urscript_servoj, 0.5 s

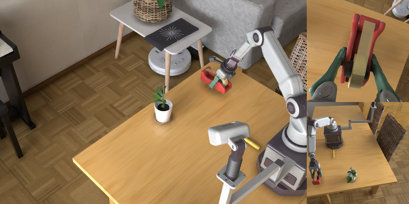R joints 22 64 89 48 12 110, 507 -174 55, 36 1 -93, 2 -100 0, 57. Camera -280 1034 1375, 49 -49 -72, -70 -72 1
servoj([0.3906, 1.1101, 1.5541, 0.8433, 0.2010, 1.9223])
rq_move(109)

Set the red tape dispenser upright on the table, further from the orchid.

servoj([0.3925, 1.1680, 1.5252, 0.9693, 0.1837, 1.7916])
rq_move(145)
